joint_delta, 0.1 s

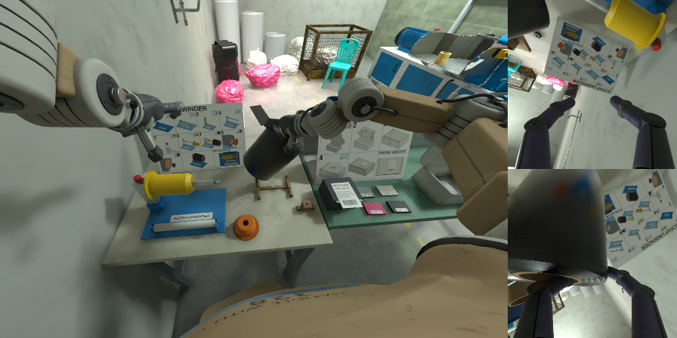R joints 81 56 -77 116 -54 -40 76, 545 -283 271, 80 13 -59, 29 78 55, 34, tips 0 -25 146, 0 26 146. L joints 137 3 -111 108 -65 -14 116, 500 52 405, 78 -11 -61, -6 97 -25, 53, tips 0 35 146, 0 -34 146. Torso joints 554. Base. Head -21 47. Camera 93 -31 623, 63 -24 -74, -36 -93 0

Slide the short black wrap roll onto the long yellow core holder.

R421596517571668528442485t500526489i500462483 L500500500500500500500501t500501500i500500500 B500500500 E500500
